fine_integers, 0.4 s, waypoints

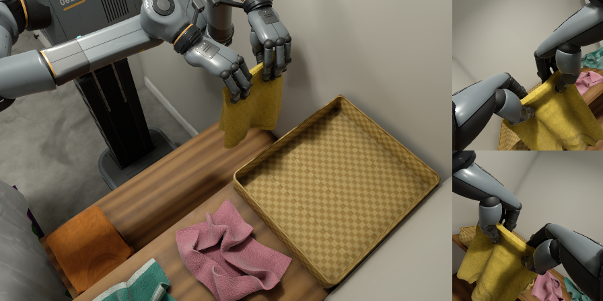R 591 92 1399, 39 19 -90, 89 17 43, 3, tips 18 41 122, 25 61 125, 6 60 124, -13 54 121. L 596 171 1398, 40 -20 -90, -89 17 -43, 3, tips 16 -35 124, 24 -54 125, 6 -54 126, -13 -49 122. Base. Camera 949 -260 2010, -37 33 -87, 64 77 2
59132,9181,139884,18087,22538,6051,329,1784,4065,12211,2471,6059,12535,560,6029,12425,-1320,5415,12108,59616,17115,139763,-18057,22512,-6177,265,1622,-3483,12410,2405,-5361,12543,560,-5435,12571,-1269,-4866,12171,0,0,0

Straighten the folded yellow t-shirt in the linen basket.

59734,9171,139612,18118,22567,6019,0,1984,5807,11470,2371,4506,11961,560,5412,12160,-1329,5416,12054,60270,17107,139526,-17995,22445,-6319,0,1951,-6161,11353,2304,-3755,11845,560,-4431,12137,-1264,-4800,12090,7655,4,15
